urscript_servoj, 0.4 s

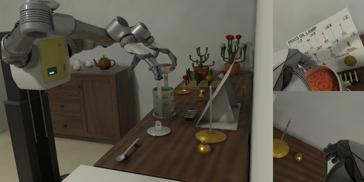R joints 101 56 -92 116 65 -78 101, 676 -126 302, 0 0 -100, 97 -24 0, 104, tips 7 -22 127, 25 124 128, 7 124 128, -11 124 124. L joints 75 63 -66 124 54 -96 97, 648 227 274, 2 1 -100, -92 -40 -2, 104, tips 8 18 130, 26 -107 134, 7 -109 134, -12 -107 130. Torso joints 681. Base. Camera 1075 -1164 531, -38 89 -25, 92 37 -7
servoj([1.7558, 0.9720, -1.5988, 2.0218, 1.1372, -1.3603, 1.7548]) # right
rq_move(0) # right
set_thumb([0.007, -0.022, 0.127]) # right
set_index([0.025, 0.124, 0.128]) # right
set_middle([0.007, 0.124, 0.128]) # right
set_ring([-0.011, 0.124, 0.124]) # right
servoj([1.3031, 1.0994, -1.1553, 2.1569, 0.9449, -1.6672, 1.6999]) # left
rq_move(0) # left
set_thumb([0.008, 0.018, 0.130]) # left
set_index([0.026, -0.107, 0.134]) # left
set_middle([0.007, -0.109, 0.134]) # left
set_ring([-0.012, -0.107, 0.130]) # left
set_torso([0.681])
set_base([0.000, 0.000, 0.0000])

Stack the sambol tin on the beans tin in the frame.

servoj([1.7557, 0.9724, -1.5988, 2.0227, 1.1369, -1.3605, 1.7552]) # right
set_thumb([0.007, -0.021, 0.126]) # right
servoj([1.2726, 1.0927, -1.1719, 2.1646, 0.9028, -1.6537, 1.7094]) # left
rq_move(23) # left
set_thumb([0.010, 0.001, 0.133]) # left
set_index([0.025, -0.092, 0.135]) # left
set_middle([0.008, -0.091, 0.134]) # left
set_ring([-0.011, -0.088, 0.131]) # left
set_base([0.000, 0.000, -0.0003])
